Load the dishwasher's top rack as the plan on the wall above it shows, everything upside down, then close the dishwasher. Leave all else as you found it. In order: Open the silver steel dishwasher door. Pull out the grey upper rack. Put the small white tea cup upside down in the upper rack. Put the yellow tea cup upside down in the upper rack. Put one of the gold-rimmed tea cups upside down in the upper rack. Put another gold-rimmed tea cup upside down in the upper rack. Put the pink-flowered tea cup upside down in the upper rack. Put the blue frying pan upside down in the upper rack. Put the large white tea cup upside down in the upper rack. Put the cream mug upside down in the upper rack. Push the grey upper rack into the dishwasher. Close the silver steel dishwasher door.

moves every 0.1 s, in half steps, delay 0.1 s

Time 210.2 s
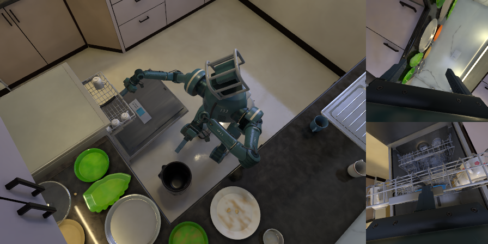C565 R378878479431559459551500414000e483875518 L489785343437534430495408461098e578784332

R427498442492506514500
R427498442492508514500
R427498444492506514500
R427498444494506514500
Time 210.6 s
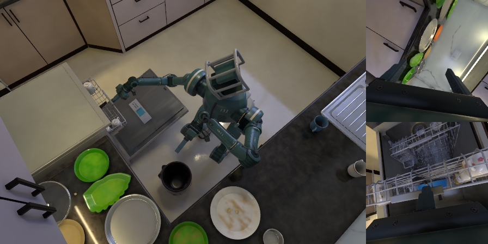C565 R362878467423549459547500412000e473875509 L489785343437534430495408461098e578784332

R429498444494506514500
R427500442492506514500
R429500442492506514500
R431500444494506514500
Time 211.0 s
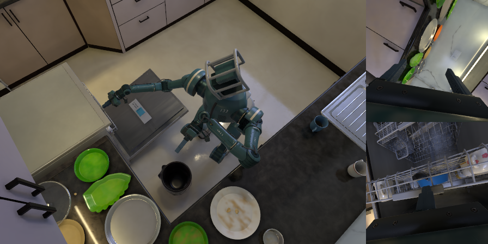C565 R347878455417539461543500410000e463874496 L489785343437534430495408461098e578784332

R435498449494506512500
R441498455494506512500
R451500461496504510500
R461500469498504508500
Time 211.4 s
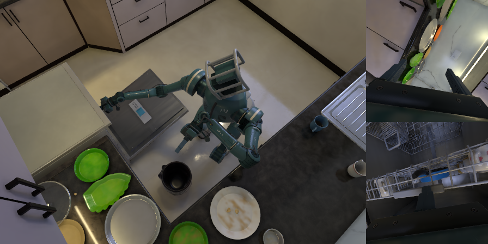C565 R335878446412530463539500408000e457870485 L489785343437534430495408461098e578784332

R472500477498504504500
R482500486498502502500
hold
R498500498
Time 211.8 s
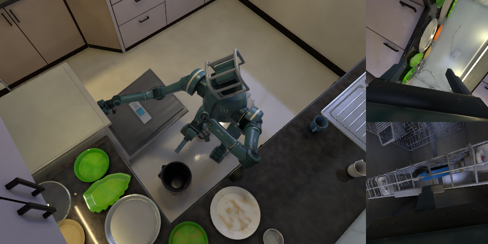C565 R330878442411527464537500407000e452866478 L489785343437534430495408461098e578784332

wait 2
R496500498
R494500496500500502500
R492500494
R490500494
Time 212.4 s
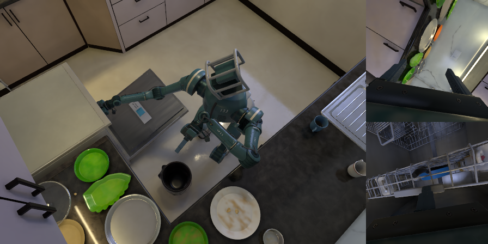C565 R330878441411527464538500407000e452865478 L489785343437534430495408461098e578784332

R490500494
R490500494
R500500500
hold
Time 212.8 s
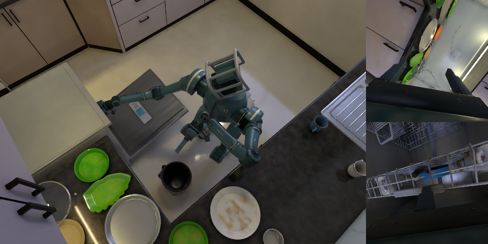C565 R329878440411527464538500407000e451864477 L489785343437533430495408461098e578784332

R500502500
hold
hold
hold
R512502510500500498500
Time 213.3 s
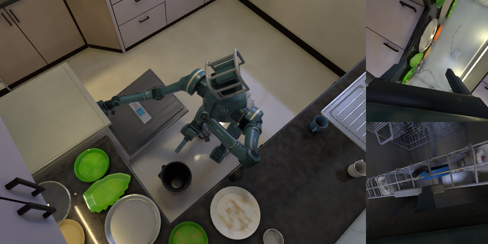C565 R329878440411527464538500407000e451864477 L489785343437534430495408461098e578784332

R530502523502498494500
R555502543504496490500
R575502560506494486500
R588506570504492482500
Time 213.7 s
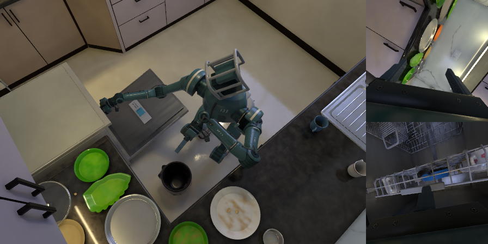C565 R337878447413532463539500408000e455869483 L489785343437534430495408461098e578784332

R594508574502492480500
R596518574494496478500e568526578
R594528572487500476500
R592540570479504474500
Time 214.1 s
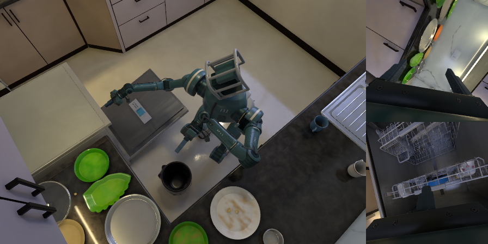C565 R357880462420544460542493409000e468876502 L489785343437534430495408461098e578784332

R591544568475508471500
R593548568471508471500
R591546568471508471500
R591546568471508471500
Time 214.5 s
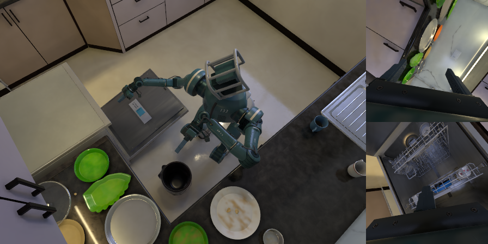C565 R376889477427551455533468411000e486882511 L489785343437534430495408461098e578784332

R591546568471510471500
R593548568469510469500
R593546568469508469500
R593544566471508471500
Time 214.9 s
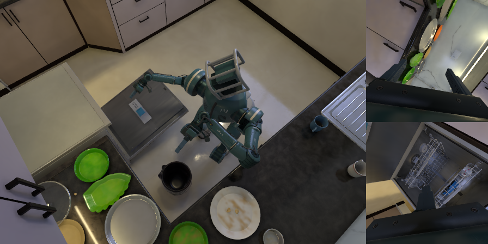C565 R395899492434555448517444419000e503884516 L489785343437534430495408461098e578784332

R593546568471508471500
R593546568471508471500
R593546568469510471500
R593544566471510471500
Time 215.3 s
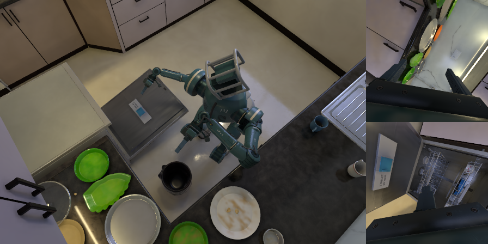C565 R415908506442556441499427432000e517884518 L489785343437534430495408461098e578784332

R591544568471508471500
R591542568471508471500
R591542566471508471500
R591542566473510471500
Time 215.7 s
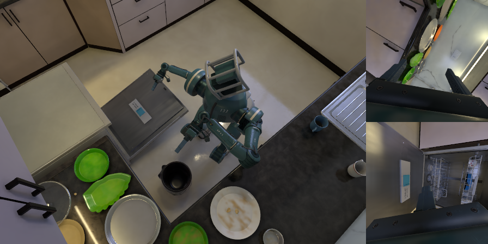C565 R435917520449553432479416450000e527881520 L489785343437534430495408461098e578784332

R587544566473510471500
R577546558477516469500
R565552547481524468500
R553558535487532466500
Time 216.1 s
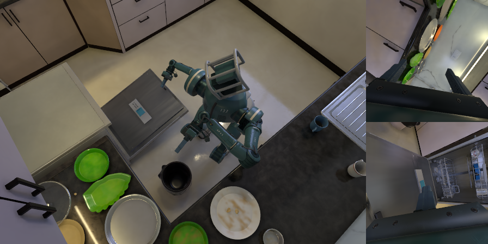C565 R452926533453550428456415470000e530878523 L489785343437534430495408461098e578784332

R541564527493540462500
R534568523495544460500
R532568521497544460500
R532568519497544460500
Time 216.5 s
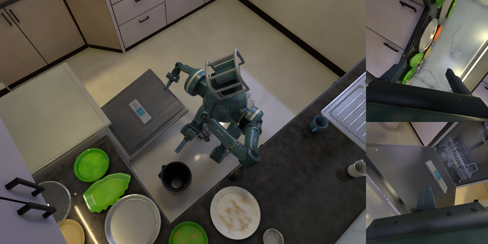C565 R461940539448559439429430493000e535878521 L489785343437534430495408461098e578784332

R534568519497546460500
R534568519497546460500
R536568519497546460500e508510482
R536568521497546460500
